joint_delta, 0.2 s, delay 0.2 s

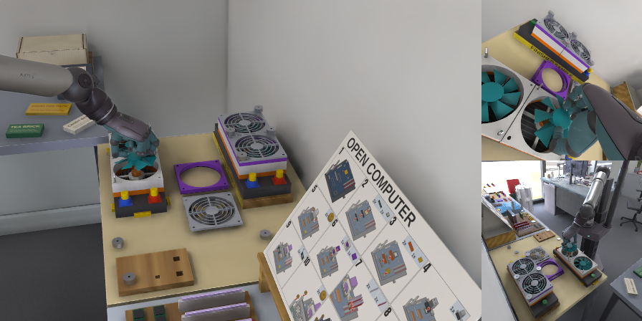R joints -64 13 -42 106 -23 37 54, 510 153 101, 0 -1 -100, 97 -26 0, 20, tips 17 22 107, 17 70 108, 6 44 65, -10 42 57, -22 41 52. Torso joints 501. Base. Camera 245 -1001 848, 36 76 -54, 91 -41 2

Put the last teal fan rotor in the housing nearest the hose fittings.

R501522506507505477515485t500503499i500495498m500500500r500500500l501499501 B500500500
